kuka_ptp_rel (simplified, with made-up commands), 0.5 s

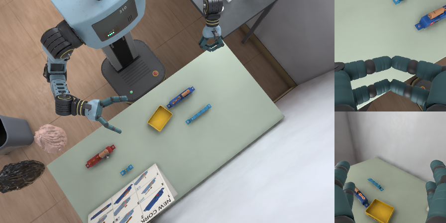R joints -16 23 32 144 -92 60 -124, 424 -220 330, 74 67 -8, 67 -74 4, 112, tips 19 -66 131, 19 66 131, -19 66 131, -19 -66 131. L joints 94 107 -116 134 -104 36 -94, 404 309 130, 54 -34 -77, -53 -85 1, 0, tips 19 8 109, 19 -5 108, -19 -6 108, -19 7 108. Torso joints 689. Base. Camera 625 -145 1221, -11 8 -99, 62 78 0

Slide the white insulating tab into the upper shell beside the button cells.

R: PTP_REL {A1 1.27, A2 2.25, A3 -5.19, A4 -0.08, A5 -8.96, A6 -2.07, A7 5.45}
R: GRIP(82.7)
R: SET_thumb({thumb_x 0.0, thumb_y 19.0, thumb_z -0.5})
R: SET_index({index_x 0.0, index_y -17.8, index_z -0.4})
R: SET_middle({middle_x 0.0, middle_y -17.8, middle_z -0.4})
R: SET_ring({ring_x 0.0, ring_y 17.8, ring_z -0.4})
L: SET_thumb({thumb_x 0.0, thumb_y -9.6, thumb_z -12.8})
L: SET_index({index_x 0.0, index_y 17.2, index_z -19.1})
L: SET_middle({middle_x 0.0, middle_y 16.6, middle_z -18.5})
L: SET_ring({ring_x 0.0, ring_y -16.3, ring_z -19.0})
